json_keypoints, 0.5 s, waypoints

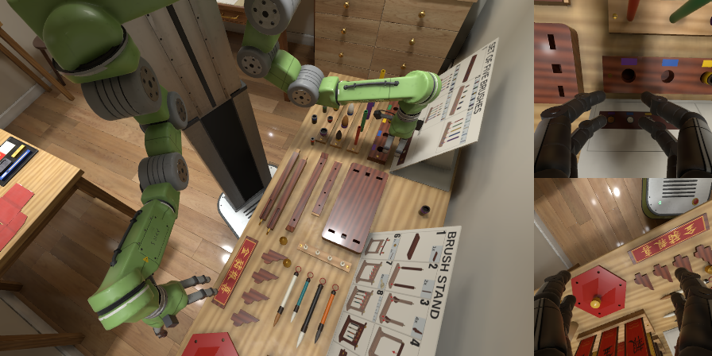R 412 -399 177, 0 0 -100, 0 100 0, 126, tips 18 -74 147, 18 74 147, -18 74 147, -18 -74 147. L 401 395 73, 0 1 -100, -42 91 1, 43, tips 18 29 147, 18 -30 147, -18 -29 146, -18 29 146. Base. Camera 629 -180 866, -46 19 -87, 60 78 -15
{"right": {"points": [412.4, -399.3, 297.5, 412.1, -472.5, 177.6, 412.1, -326.4, 177.4], "thumb": [18.4, -73.9, 146.7], "index": [18.4, 73.7, 146.7], "middle": [-18.4, 73.7, 146.7], "ring": [-18.4, -73.7, 146.7]}, "left": {"points": [401.6, 393.4, 192.9, 387.8, 423.2, 73.2, 414.5, 366.2, 72.5], "thumb": [18.4, 29.4, 146.7], "index": [18.4, -29.6, 146.8], "middle": [-18.4, -29.4, 146.5], "ring": [-18.4, 28.8, 146.2]}, "base": [0.0, 0.0, 0.000]}

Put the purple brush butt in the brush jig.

{"right": {"points": [412.2, -399.7, 297.3, 412.1, -472.8, 177.4, 412.1, -326.7, 177.3], "index": [18.4, 73.6, 146.7], "middle": [-18.4, 73.6, 146.7], "ring": [-18.4, -73.6, 146.7]}, "left": {"points": [481.9, 272.7, 193.0, 461.3, 297.1, 73.2, 502.6, 250.2, 72.8], "thumb": [18.4, 28.7, 146.7], "index": [18.4, -29.9, 146.0], "middle": [-18.4, -29.6, 146.4], "ring": [-18.4, 28.6, 145.9]}, "base": [-0.2, 0.0, 0.000]}
